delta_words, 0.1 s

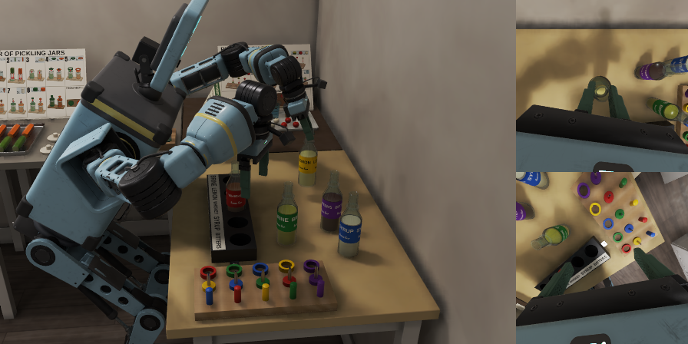R -2 602 1118, -1 100 0, -34 -1 -94, 110. L 163 640 1493, 38 92 -6, -15 0 -99, 25. Base. Camera 861, 0 46 89, 100 -1 0

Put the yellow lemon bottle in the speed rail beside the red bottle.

R right 0 L left 54 up 6 near 11 tipaway 0 close 25 B500500500
